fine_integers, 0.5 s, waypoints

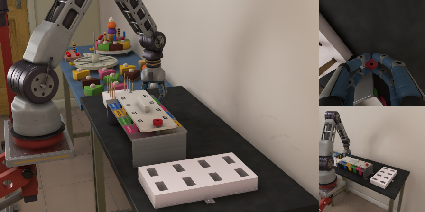R 743 204 49, 1 0 -100, 86 -50 1, 2, tips 19 -9 146, 18 9 146, -18 8 146, -18 -9 146. Camera 222 -1509 698, 28 89 -35, 95 -31 -1
74329,20381,4934,27190,15645,61,202,1893,-943,14599,1842,858,14554,-1842,818,14554,-1842,-942,14585

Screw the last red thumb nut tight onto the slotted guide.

72712,19522,14860,21787,22588,-55,0,1849,-909,14610,1842,734,14562,-1842,762,14575,-1842,-741,14582
